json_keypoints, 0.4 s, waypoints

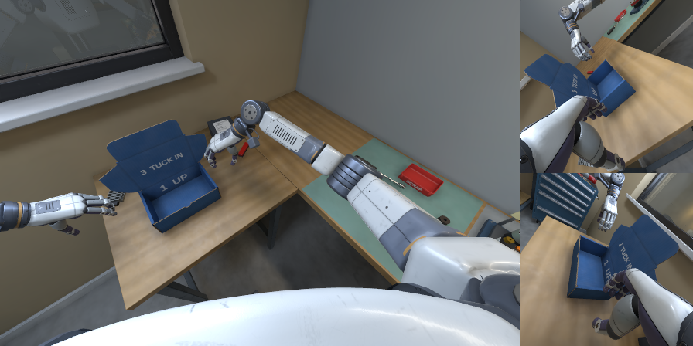R 573 71 1000, -1 10 -100, -5 99 10, 51, tips 15 14 124, 21 79 126, 4 80 125, -13 80 122, -28 82 109. L 404 459 978, 13 -1 -99, -49 87 -7, 88, tips 15 5 124, 21 -99 125, 4 -97 126, -13 -98 122, -28 -97 106. Base. Head -7 52. Camera 124 -8 1502, 61 -7 -79, -12 -99 0
{"right": {"points": [574.2, 58.9, 1119.2, 575.2, 35.6, 996.2, 571.5, 106.0, 1003.3], "thumb": [15.1, 13.8, 124.3], "index": [21.3, 79.5, 125.5], "middle": [3.8, 79.7, 125.0], "ring": [-12.9, 79.9, 122.0], "little": [-27.5, 81.9, 109.1]}, "left": {"points": [388.8, 460.2, 1096.6, 378.3, 505.7, 973.6, 430.7, 411.9, 981.6], "thumb": [14.8, 4.7, 124.5], "index": [21.1, -99.2, 125.3], "middle": [3.6, -97.1, 125.5], "ring": [-12.6, -98.2, 122.3], "little": [-27.6, -97.0, 106.1]}, "base": [0.0, 0.0, 0.000], "head": [-0.117, 0.909]}

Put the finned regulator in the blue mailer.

{"right": {"points": [574.5, 58.6, 1118.9, 575.5, 35.4, 996.0, 571.8, 105.4, 1002.9], "thumb": [15.2, 13.9, 124.3], "index": [21.3, 79.6, 125.5], "little": [-27.6, 82.0, 109.1]}, "left": {"points": [425.5, 514.1, 1079.4, 435.7, 570.4, 960.1, 472.3, 465.5, 965.6], "thumb": [14.8, 6.3, 124.2], "index": [21.1, -100.2, 125.0], "middle": [3.6, -100.2, 125.0], "ring": [-12.5, -100.3, 121.9], "little": [-28.0, -99.3, 104.8]}}
